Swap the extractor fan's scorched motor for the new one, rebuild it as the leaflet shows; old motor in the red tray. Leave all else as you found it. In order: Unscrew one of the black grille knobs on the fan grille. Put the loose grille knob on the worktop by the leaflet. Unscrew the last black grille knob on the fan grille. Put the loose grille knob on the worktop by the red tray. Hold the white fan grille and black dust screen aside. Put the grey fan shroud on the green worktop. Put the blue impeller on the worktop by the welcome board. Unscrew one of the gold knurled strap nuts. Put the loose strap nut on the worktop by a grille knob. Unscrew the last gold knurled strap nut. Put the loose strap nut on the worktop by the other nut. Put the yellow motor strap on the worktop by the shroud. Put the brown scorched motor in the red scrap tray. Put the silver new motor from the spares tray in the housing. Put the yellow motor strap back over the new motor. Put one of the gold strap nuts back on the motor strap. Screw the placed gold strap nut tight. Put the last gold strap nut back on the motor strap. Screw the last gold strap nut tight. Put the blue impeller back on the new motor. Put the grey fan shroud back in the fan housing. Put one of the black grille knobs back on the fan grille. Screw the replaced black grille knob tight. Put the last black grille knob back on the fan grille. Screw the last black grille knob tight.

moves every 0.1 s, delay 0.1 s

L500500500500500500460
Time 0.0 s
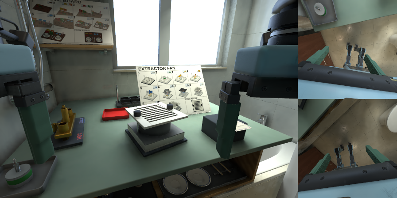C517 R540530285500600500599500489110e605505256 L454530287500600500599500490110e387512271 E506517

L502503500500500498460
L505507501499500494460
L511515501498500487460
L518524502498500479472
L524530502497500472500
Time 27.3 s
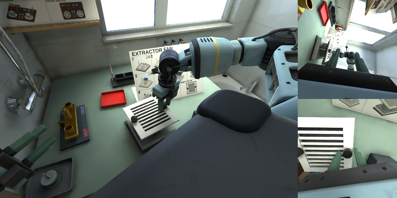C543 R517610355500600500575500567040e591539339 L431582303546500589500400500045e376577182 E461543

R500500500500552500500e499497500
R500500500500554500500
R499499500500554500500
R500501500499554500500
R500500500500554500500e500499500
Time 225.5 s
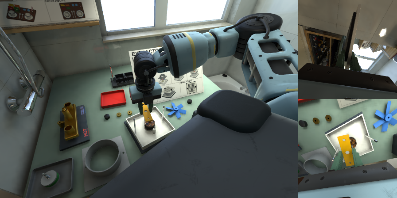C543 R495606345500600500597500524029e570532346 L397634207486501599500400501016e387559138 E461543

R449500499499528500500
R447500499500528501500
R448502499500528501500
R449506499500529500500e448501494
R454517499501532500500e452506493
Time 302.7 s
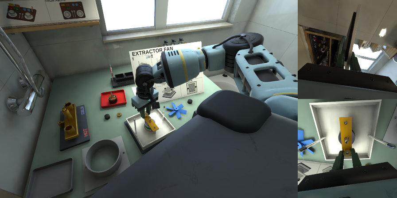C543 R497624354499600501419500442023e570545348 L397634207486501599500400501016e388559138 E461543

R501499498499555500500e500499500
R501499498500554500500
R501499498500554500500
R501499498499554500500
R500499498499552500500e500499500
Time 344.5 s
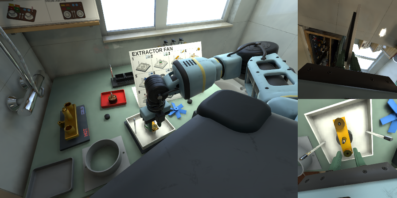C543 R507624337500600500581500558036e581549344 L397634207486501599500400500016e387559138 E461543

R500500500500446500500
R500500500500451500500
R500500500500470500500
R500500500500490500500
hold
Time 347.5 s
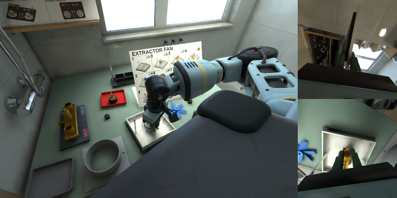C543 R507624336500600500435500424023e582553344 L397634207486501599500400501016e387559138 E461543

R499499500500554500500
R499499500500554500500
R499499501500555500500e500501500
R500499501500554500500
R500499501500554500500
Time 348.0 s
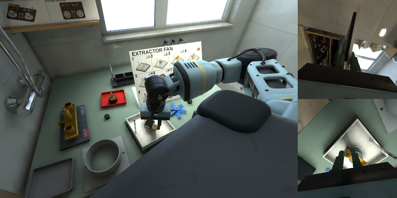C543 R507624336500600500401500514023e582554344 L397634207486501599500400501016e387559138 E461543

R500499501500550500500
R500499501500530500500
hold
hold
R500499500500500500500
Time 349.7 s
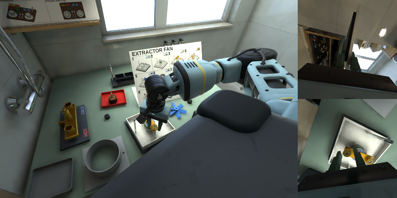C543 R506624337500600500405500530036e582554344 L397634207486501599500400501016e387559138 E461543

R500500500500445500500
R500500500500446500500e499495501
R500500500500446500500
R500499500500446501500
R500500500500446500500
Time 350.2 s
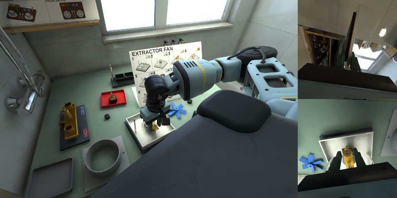C543 R507624337500600500424500435036e581552344 L397634207486501599500400501016e387559138 E461543

R500500500500446500500
R500500500500445500500e499495501
R500500500500446500500
R500500500500446500500
R500500500500446500500
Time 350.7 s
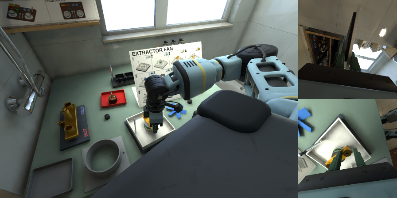C543 R507624336500600500514500401036e581551344 L397634207486501599500400501016e387559138 E461543

R500500500500446500500e500496500
R500500500500446500500
R500500501500446500500
R501501500499446500500
R500500500499445500500e500496501
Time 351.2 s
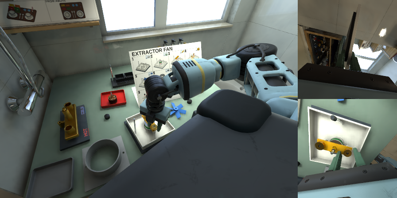C543 R506625337500600500591500458036e581551344 L396634207486501599500400501016e387559138 E461543

R500499500500446500500
R500499500500446500500
R500500500500446500500
R500501500500446500500e499496501
R500500500500446500500
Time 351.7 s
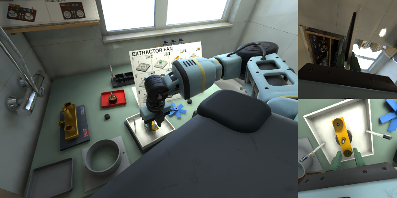C543 R506624337500600500583500555036e581550344 L397634207486501599500400501016e387559138 E461543

R500499500500446500500
R500500500500449500500
R501500500500466500500
R500500500500487500500
R500500500
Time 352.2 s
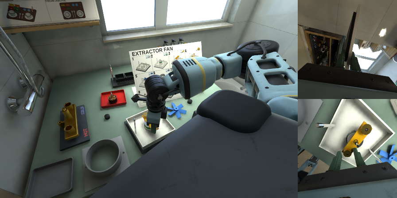C543 R507624337500600500518500598036e580548344 L397634207486501599500400501016e387559138 E461543

R500500500500500500464
hold
hold
hold
R500500500500503500500
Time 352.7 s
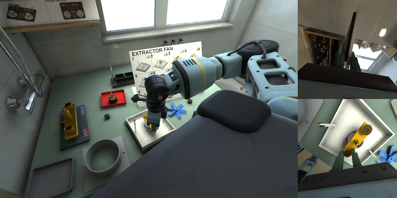C543 R507624337500600500518500598023e580548344 L397634207486501599500400501016e387559138 E461543

R500500500500520500500e500498500
R500500500500541500500
R500500500500551500500
R500500500500554500500
R500500500500554500500e500500500
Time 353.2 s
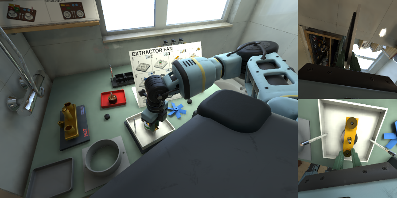C543 R506624337500600500570500571023e580549344 L397634207486501599500400501016e387559138 E461543

R500500500500554500500
R500500499500554500500
R500500499500554500500
R500500499500554500500e500501500
R500500499500554500500
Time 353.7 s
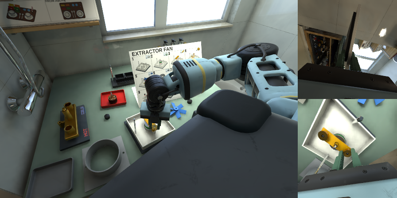C543 R507624337500600500598500479023e581550344 L397634207486501599500400501016e387559138 E461543

R499500499500554500500
R499500500500554500500
R499500500500554500500e500500500
R499500500500554500500
R499500500500554500500
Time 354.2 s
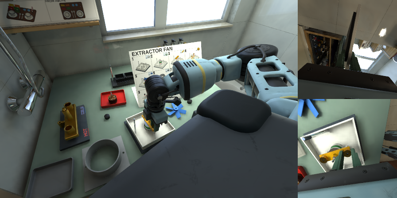C543 R506624337500600500534500406023e581551344 L396634207486500599500400500016e387559138 E461543

R499500500500554500500
R499500500500554500500e500500501
R499500500500554500500
R499500500500554500500
R499499500500554500500
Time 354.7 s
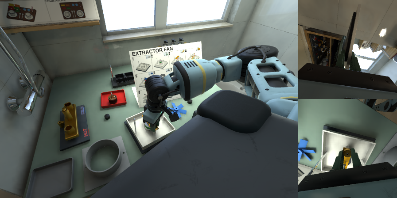C543 R507624336500600500438500421023e581552344 L397634207486501599500400501016e387559138 E461543

R499499500500554500500
R499499500500555500500e500500500
R499499500500554500500
R499499500500554500500
R500499500500554500500
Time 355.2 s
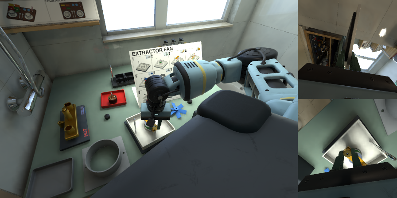C543 R507624336500600500401500510023e582553344 L397634207486501599500400500016e387559138 E461543

R500499500500551500500e500500500
R500499500500534500500
R500499500500514500500
hold
hold
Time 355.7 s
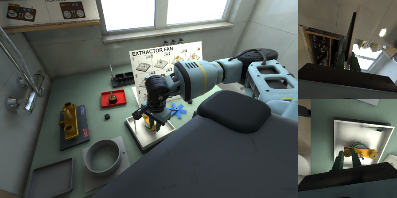C543 R507624336500600500424500565023e582554343 L397634207486501599500400501016e388559137 E461543

hold
hold
hold
R500498500
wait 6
R500498500500500500513
hold
hold
hold
R500501500500495500500
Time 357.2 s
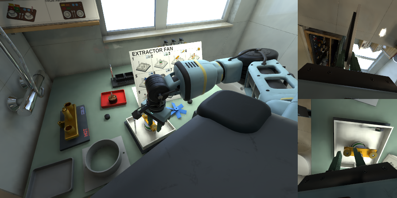C543 R507623336499600500424500565036e582554343 L397634207486501599500400501016e388559138 E461543

R500501500500475500500
R500500500500456500500
R500500500500448500500
R500500500500446500500e499496500
R500500500500446500500
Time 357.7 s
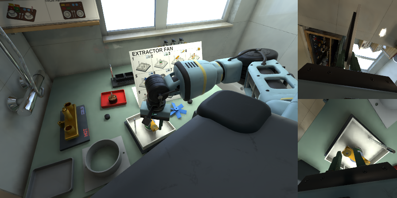C543 R507624336500600500400500506036e582554344 L397634207486501599500400501016e388559138 E461543

R500499500500446500500
R501501500500446500500
R500500500500446501500e500496501
R500500500500446501500
R500500500500446500500
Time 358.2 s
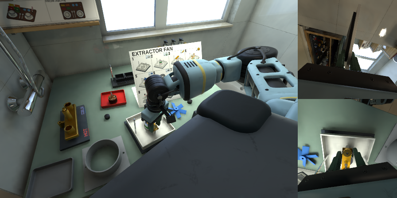C543 R507624336500600500441500419036e582552344 L397634207486501599500400501016e387559138 E461543

R500499500500446500500
R500500500500446500500e499496500
R500500500500446501500
R500499500500446501500
R501501500500446500500
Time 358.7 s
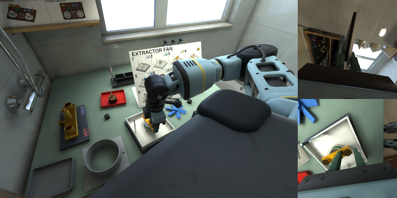C543 R506624337499600500537500407036e581551344 L396634207486500599500400500016e387559138 E461543

R500500500500446500500e498496501
R500500500500446500500
R500499500500445500500
R500500500500445500500
R500500500500446500500e499496501
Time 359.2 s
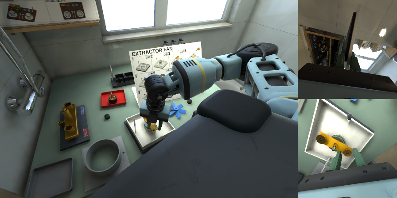C543 R506624337500600500598500482036e581550344 L397634207486501599500400501016e387559138 E461543

R500500500500446500500
R500500500500446500500
R500500500500446500500
R500500500500446500500e499496501
R500500500500446500500
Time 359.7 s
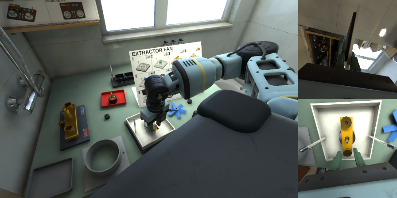C543 R506624337500600500568500573036e581549344 L397634207486501599500400501016e387559138 E461543

R500500500500451500500
R500499500500470500500
hold
hold
R500500501500500500464
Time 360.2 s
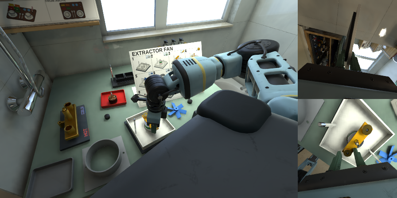C543 R507624336500600500518500598036e580548345 L397634207486501599500400500016e387559138 E461543

hold
hold
hold
R500500500500506500500
R500500500500525500500
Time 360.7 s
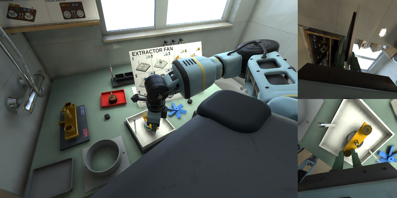C543 R507624337500600500518500598023e580548345 L397634207486501599500400501016e387559138 E461543

R500500500500544500500e501500500
R500500500500552500500
R500500499500554500500
R500500499500555500500
R500500499500554500500e500500500
